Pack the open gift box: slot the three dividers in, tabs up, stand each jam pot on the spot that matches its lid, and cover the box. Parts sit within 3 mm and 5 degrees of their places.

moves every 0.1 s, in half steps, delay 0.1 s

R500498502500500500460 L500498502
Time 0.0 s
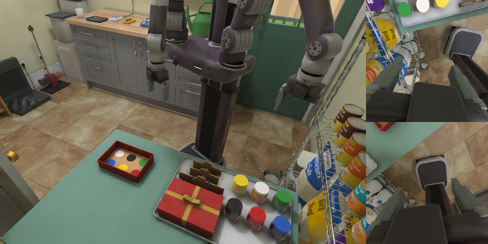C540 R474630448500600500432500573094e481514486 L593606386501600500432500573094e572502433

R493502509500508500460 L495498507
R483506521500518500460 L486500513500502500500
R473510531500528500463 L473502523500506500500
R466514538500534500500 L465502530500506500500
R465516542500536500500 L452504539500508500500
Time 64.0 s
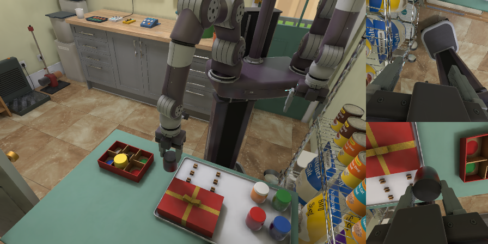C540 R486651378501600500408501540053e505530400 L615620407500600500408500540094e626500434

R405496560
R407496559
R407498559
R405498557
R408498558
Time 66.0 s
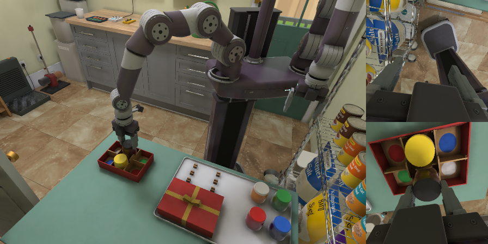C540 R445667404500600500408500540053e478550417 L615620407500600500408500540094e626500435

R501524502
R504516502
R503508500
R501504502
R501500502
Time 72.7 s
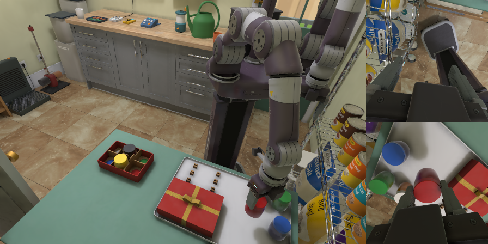C540 R558651335501600499407500464052e552539378 L616620407500600500408500540094e626500435

R400494547
R395496548
R397496546
R400496547
R398496548
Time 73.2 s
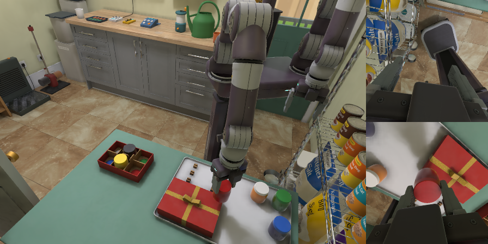C540 R530651347501600500407501464052e535534382 L615620407500600500408500540094e626500435

R398496548
R398498548
R398498548
R398496548
R400496547
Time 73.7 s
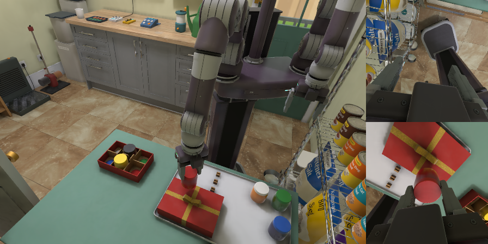C540 R503651359501600500407501464052e517532389 L615620407500600500408500540094e626500435

R400496547
R397496546
R397496546501498502500
R398496548
R398498548
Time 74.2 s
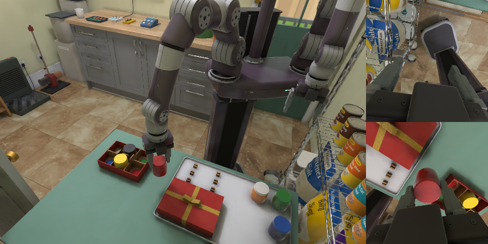C540 R475651371501600500407501463052e501535398 L615620407500600500408500540094e626500435

R401498545
R412500540
R426504534
R450510523
R475512514
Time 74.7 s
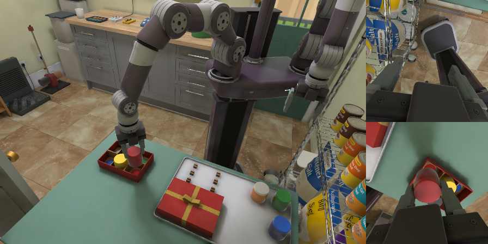C540 R454653381501600500407501463052e489540405 L615620407500600500408500540094e626500435

R491506505
hold
R501496502
hold
R501498502
R504506502
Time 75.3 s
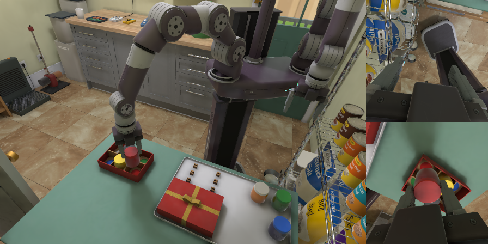C540 R453654381500600500407500463052e488542405 L615620407500600500408500540094e626500435

R507516502
R506528501
R503534500
R501538502
R501538502497500500500
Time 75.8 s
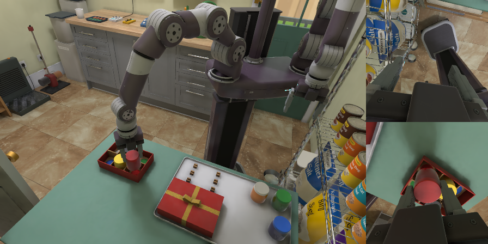C540 R453661381500600500407500463052e486548403 L615620407500600500408500540094e626500435

R502534503
R502528503
R504522502
R503514500
R501508502
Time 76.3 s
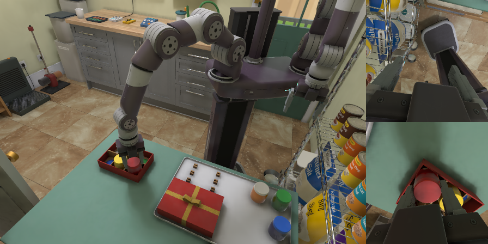C540 R453670381500600499407500463052e484555403 L615620407500600500408500540094e626500435

R502506503
hold
hold
R501498502500500500513
hold
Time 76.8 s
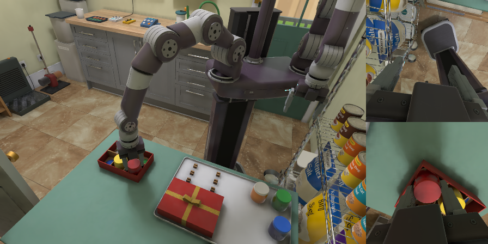C540 R453672381500600499407500463052e484556403 L615620407500600500408500540094e626500435

hold
hold
R501494502
R503480500
R507464500
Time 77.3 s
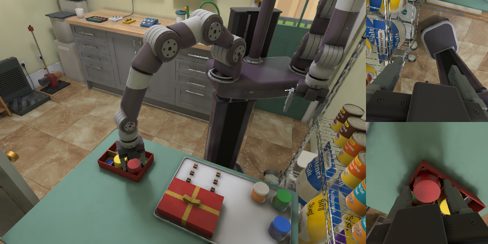C540 R453670381500600499407500463065e484554403 L615620407500600500408500540094e626500435

R532454496
R560450489
R587466486
R605484482
R608494480
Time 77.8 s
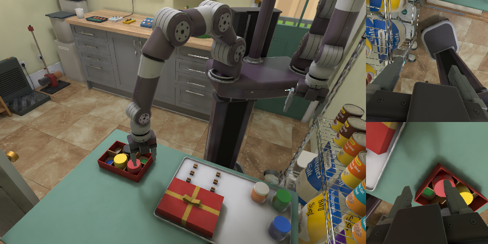C540 R471661378500600499407499463065e495542399 L615620407500600500408500540094e626500434

R610496479
R611498480
R614500481
R614500481e573494474 Le499500498
R611498480
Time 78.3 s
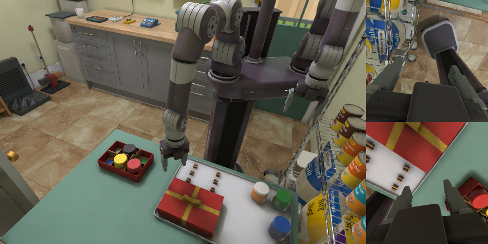C540 R500661372500600500407499463065e512538391 L615620407500600500408500540094e626500434

R611498480500502500500
R611498480
R613498479
R611498480
R611500480
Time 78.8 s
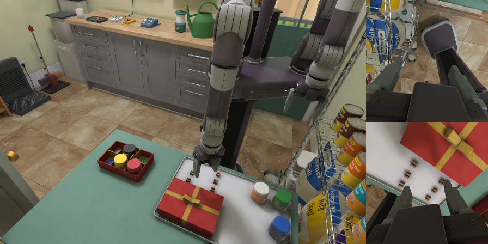C540 R530661366499600500407499464065e534537385 L615620407500600500408500540094e626500434

R612500482
R612500482
R613498479
R610500479
R608502480
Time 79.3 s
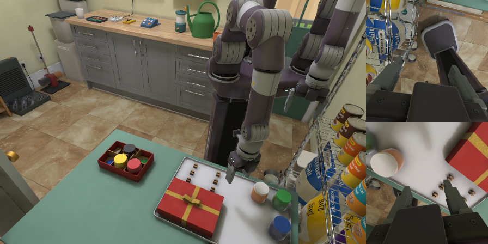C540 R559661360499600500407499464065e556539384 L615620407500600500408500540094e626500434

R598508483
R580514486
R551518491
R528518496
R510512500
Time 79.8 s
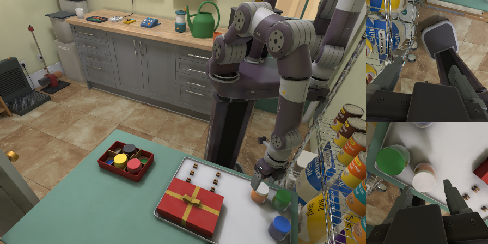C540 R577665356499600500407499464065e567544383 L616620407500600500408500540094e626500434

hold
hold
hold
R504512502
R504526502
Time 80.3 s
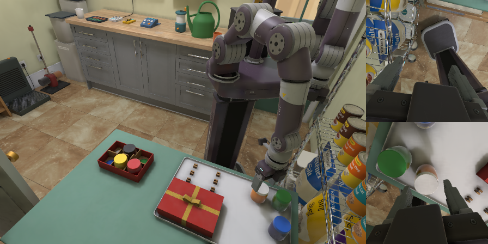C540 R578667356500600500407500464065e568546382 L615620407500600500408500540094e626500434

R501530502
R501524502
R500514503
hold
hold
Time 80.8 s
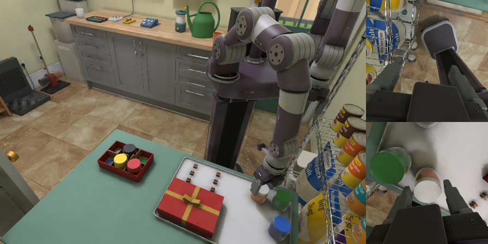C540 R578672356500600500407500464065e568550381 L615620407500600500408500540094e626500434

hold
hold
hold
R500498500
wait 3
R498500501500500500460
R498500501500500500460
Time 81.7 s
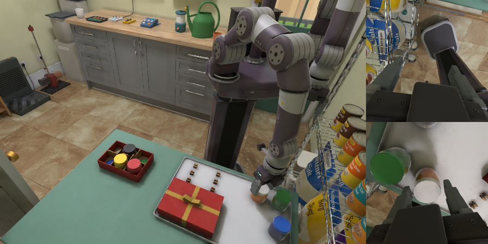C540 R578672356500600500407500464052e568551381 L615620407500600500408500540094e626500434

R500498503500500500460
R500498503500500500490
R500492503500500500490
R500478503500500500490
R500458500
R500438500
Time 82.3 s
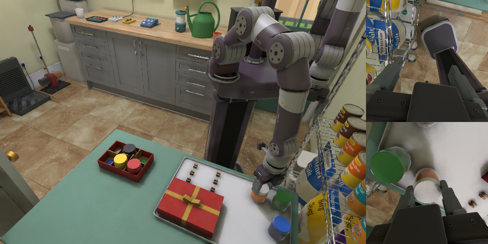C540 R578669356500600500407500464052e568547382 L615620407500600500408500540094e626500434

R491422505
R474416512
R447432520
R419464529
R401488536
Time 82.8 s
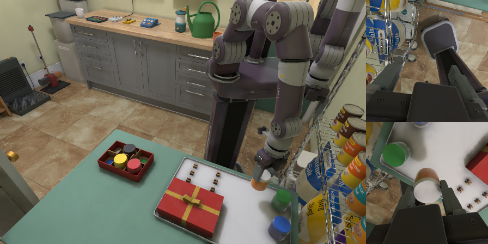C540 R570651359501600499407500464052e559531388 L616620407500600500408500540094e626500434

R395496540
R395496540
R396496539
R396498539501500502500
R396498539
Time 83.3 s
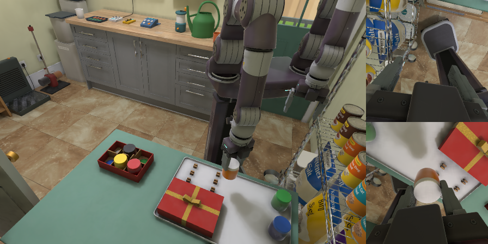C540 R542651369501600500407501464052e540527391 L615620407500600500408500540094e626500434

R396498539
R396498539
R398498541
R398496541
R398496541
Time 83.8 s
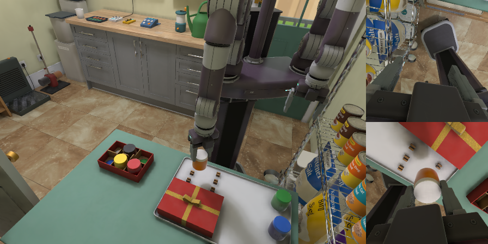C540 R514651379501600500407501463052e520527397 L615620407500600500408500540094e626500434

R396498539
R395498538
R396498539501500502500
R398496538
R397496536
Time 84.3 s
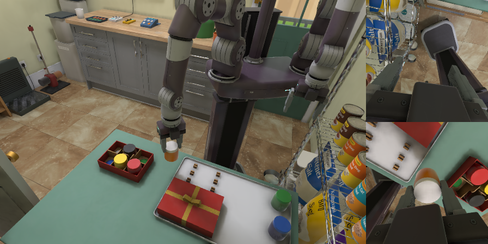C540 R486651389501600500407501463052e502529407 L615620407500600500408500540094e626500434

R396498539
R396498539
R395498538
R395498538
R396498539
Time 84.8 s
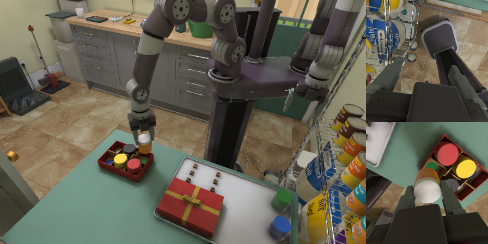C540 R458651399501600500407501463052e488535416 L615620407500600500408500540094e626500434

R396496539
R404500536
R419504529
R439508522
R467512513
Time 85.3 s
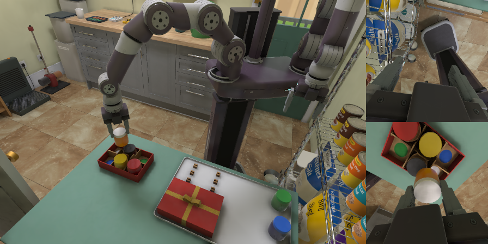C540 R433652407501600500407501463052e477544422 L615620408500600500408500540094e626500434

R488510507
hold
hold
hold
hold
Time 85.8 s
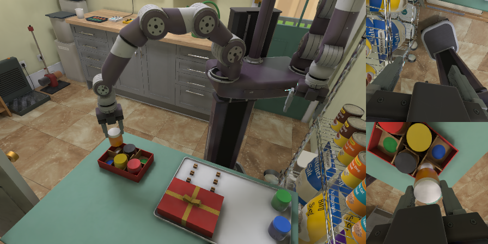C540 R430654409500600500407500463052e476546423 L615620407500600500408500540094e626500434

R501508502
R501520502
R501528502
R501534502
R503538500
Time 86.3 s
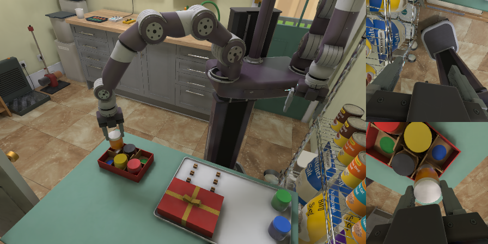C540 R430661409500600500407500463052e475551422 L615620407500600500408500540094e626500434

R503538500498498501500
R501534502
R501530502
R503524500
R503516500
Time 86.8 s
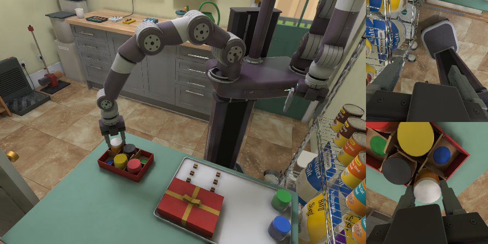C540 R430671409500600500407500463052e473560422 L615620408500600500408500540094e626500434

R503508500
R503504500
hold
R501500502
hold
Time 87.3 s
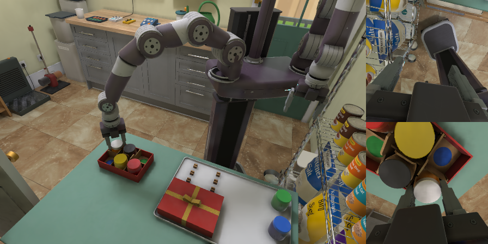C540 R430672409499600500407499463052e472561422 L615620408500600500408500540094e626500434

hold
R501498502
hold
hold
hold
R501496502
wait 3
R503498500500500500513
hold
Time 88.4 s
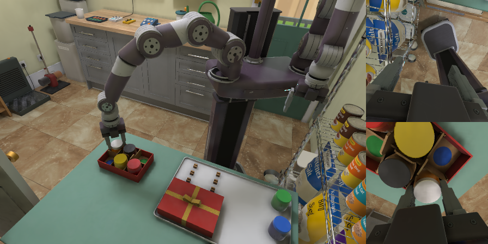C540 R430672409500600500407500463063e472561422 L615620407500600500408500540094e626500434

hold
hold
R501496502
R503484500
R506468498500502500500
R524454489500510500500
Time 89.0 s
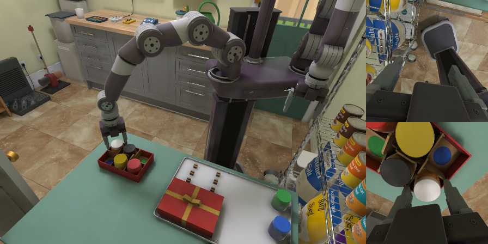C540 R430669409500600500407500463065e473558422 L615620407500600500408500540094e626500434

R546448477500518500500
R570462464500522500500
R587480453499526498500
R595492450500528497500
R597496449500528497500
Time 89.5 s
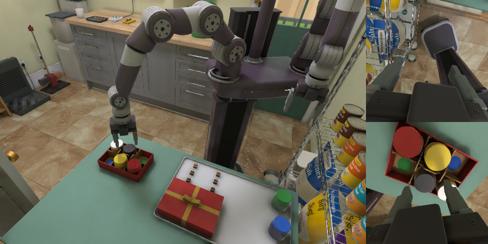C540 R449661398499600500401499484065e482545414 L615620407500600500408500540094e626500434

R595498450499526498500
R596498451500526500500
R598498450500528500500
R597498449499528498500
R597500449499528498500
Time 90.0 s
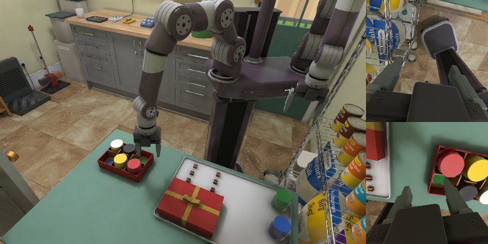C540 R474661384499600500400499509065e496540402 L615620407500600500408500540094e626500434

R596500451500526497500
R595498450499526498500
R598498450499528498500
R595498450499528498500
R595500450499526498500
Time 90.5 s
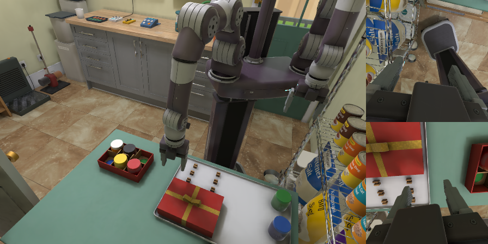C540 R499661370499600500406499534065e512538391 L615620407500600500408500540094e626500434

R595500450499526498500
R596498451499526498500
R596498451499528498500
R597498449499528498500
R597498449499526498500
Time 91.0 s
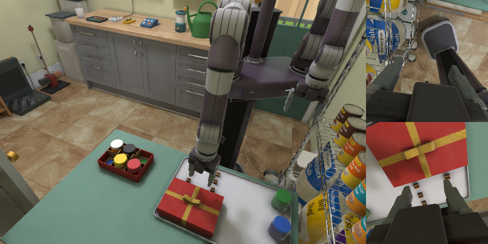C540 R524661356499600500418499557065e531539382 L615620407500600500408500540094e626500434

R597498449499526498500
R595500450499528498500
R595500450499528498500
R595498450498526497500
R597498449498526497500
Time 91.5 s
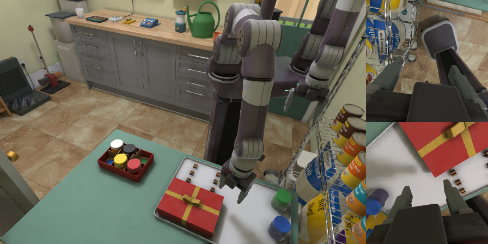C540 R550661342499600500434499575065e548543377 L615620407500600500408500540094e626500434

R595500450499528498500
R595500450499528498500
R595502450499526498500
R591504451499526498500
R577510459499522498500
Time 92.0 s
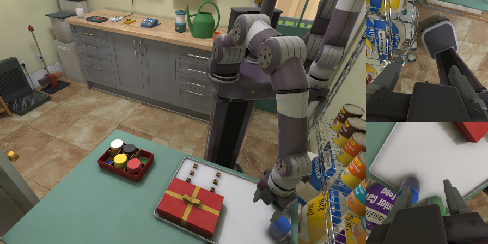C540 R575662328500600501455499589065e563553373 L615620407500600500408500540094e626500434

R560516469499518498500
R537518482497510500500
R517516492497504500500
hold
R502502499
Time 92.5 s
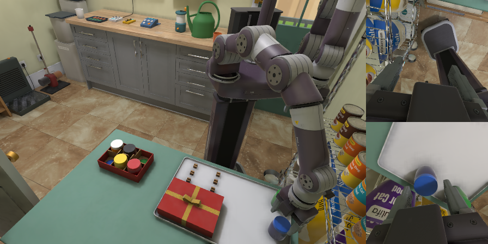C540 R583666324499600500463499593065e568561372 L616620407500600500408500540094e626500435

R500498500
hold
R501502502
R504514499
R506524498
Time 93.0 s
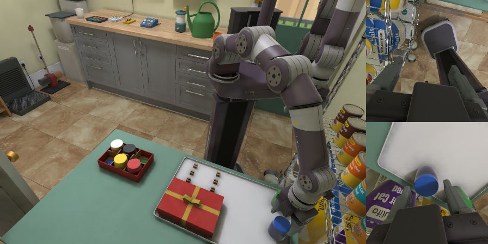C540 R584667323500600500463500593065e568563372 L615620407500600500408500540094e626500434

R504528499
R501524502
R500512503
hold
R500498503
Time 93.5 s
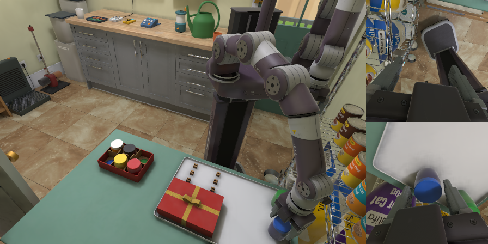C540 R584672323500600500463500593065e568567371 L615620407500600500408500540094e626500434

hold
R500498503500500500460
R501498502500500500460
R500498500499500498460
R501498502499500498490
R501494502500500500490
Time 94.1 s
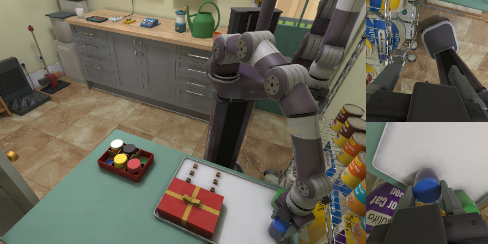C540 R584672323500600500463500593052e568567371 L615620407500600500408500540094e626500434

R501484502500500500490
R500468500
R498448501
R495432504
R485418509
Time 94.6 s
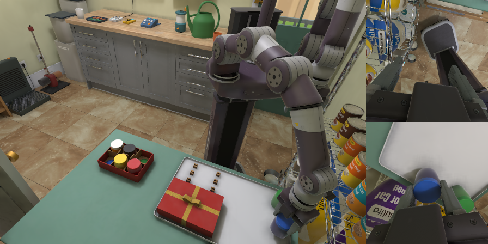C540 R584662323500600499463501593052e568558372 L615620407500600500408500540094e626500435

R468418517
R438446530
R412474540
R401492546
R401496546
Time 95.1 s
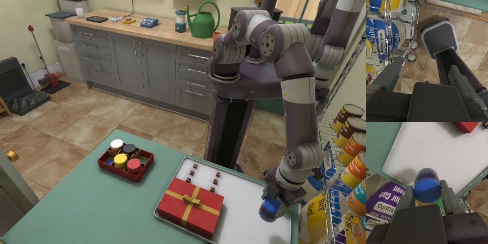C540 R566651331501600499463501593052e557542377 L615620407500600500408500540094e626500434

R401496545
R400496547
R401498548
R403498547
R403496547
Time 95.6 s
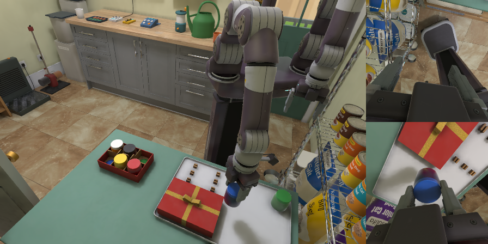C540 R540651343501600499463501593052e541535381 L615620407500600500408500540094e626500434

R401496545
R401498545
R401498545
R403498547
R403498547501500502500
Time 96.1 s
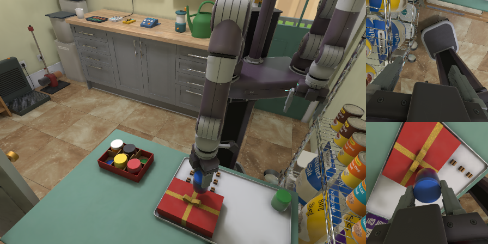C540 R513651355501600499463501593052e524533387 L615620407500600500408500540094e626500434

R403498547
R403498547
R401496545
R401496545
R401498545
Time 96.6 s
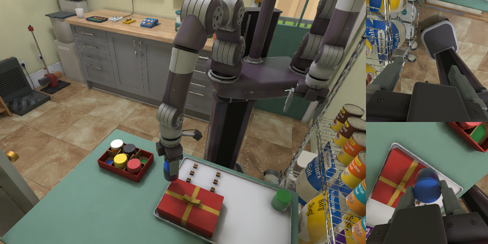C540 R486651366501600500464501593052e507534395 L615620407500600500408500540094e626500434

R403498547
R401496545
R401498545
R401498545
R401498545500500500500
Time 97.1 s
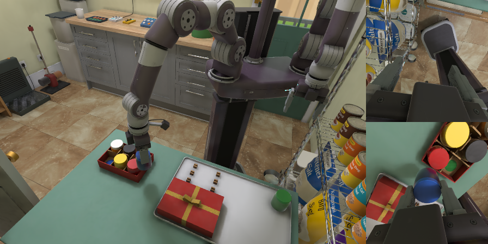C540 R460651378501600500463500593052e492538404 L615620407500600500408500540094e626500434

R401496545
R401496545
R401498545
R404500543
R418504538
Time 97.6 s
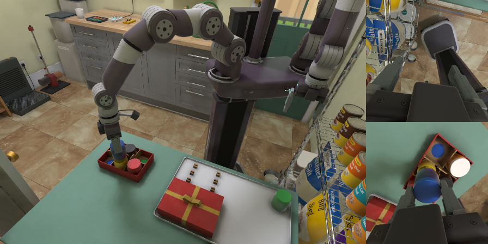C540 R433651390501600500463501593052e479547412 L615620407500600500408500540094e626500434

R438508530
R462510519
R482510509
hold
hold
